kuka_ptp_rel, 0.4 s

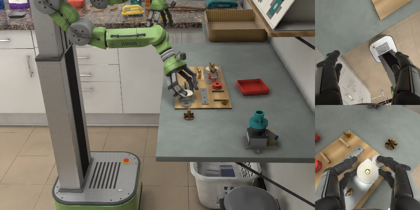R joints -1 -49 76 64 127 74 -57, 490 -309 47, 48 -47 -74, -70 -71 -1, 45, tips 18 -31 146, 18 30 147, -18 32 147, -18 -32 147. L joints -10 -56 96 78 73 -161 140, 362 145 167, 0 -2 -100, -52 -85 2, 126, tips 18 74 147, 18 -74 147, -18 -74 147, -18 74 147. Torso joints 801. Base. Camera 458 -1664 726, -6 88 -48, 100 5 -3

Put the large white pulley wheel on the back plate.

R: PTP_REL {A1 -0.01, A2 0.72, A3 -0.99, A4 -0.67, A5 0.06, A6 -0.97, A7 0.91}
R: GRIP(45.0)
R: SET_middle({middle_x 0.0, middle_y -1.1, middle_z -0.4})
R: SET_ring({ring_x 0.0, ring_y 2.3, ring_z -0.1})
